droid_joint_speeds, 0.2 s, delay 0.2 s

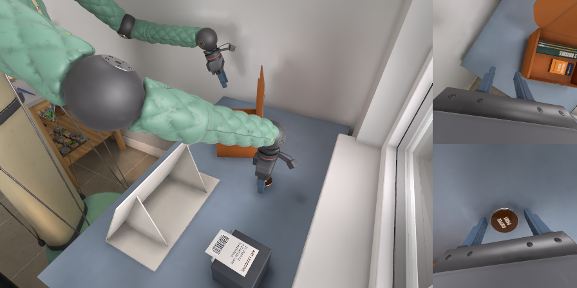R joints 65 27 -105 61 81 -56 67, 864 -221 16, 0 0 -100, -45 -89 0, 80. L joints 24 39 -41 103 34 -77 32, 755 260 162, 34 -5 -94, -14 -99 0, 41. Torso joints 925. Base. Camera 695 -821 700, 1 77 -64, 100 -4 -4

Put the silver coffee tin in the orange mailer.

[0.00, 0.00, 0.00, -0.01, 0.00, 0.00, 0.00, 0.55, 0.00, 0.00, 0.00, 0.00, 0.00, 0.00, 0.00, 0.63, 0.000, 0.000, 0.000, 0.00]
